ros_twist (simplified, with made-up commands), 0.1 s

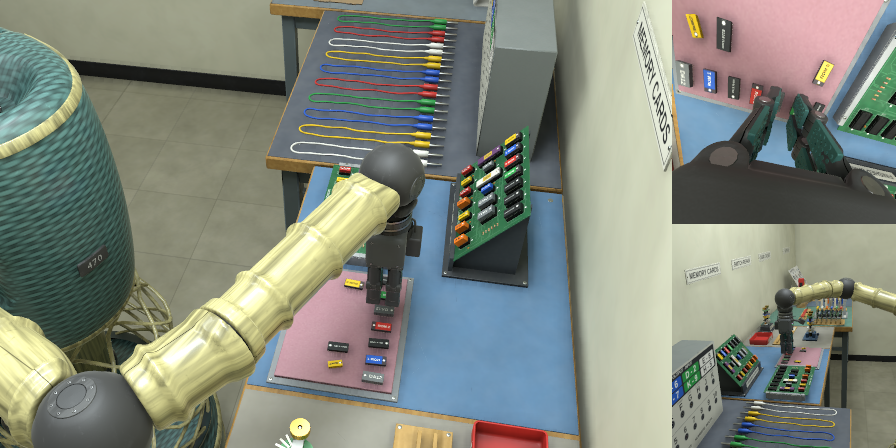R 643 199 60, 0 1 -100, -41 91 1, 20. Camera 989 -458 911, -40 60 -69, 83 55 0

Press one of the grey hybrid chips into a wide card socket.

twist: {linear: {x: 0.017, y: -0.017, z: -0.041}, angular: {x: 0.00, y: 0.00, z: 0.00}}
gripper: {position: 0.020}
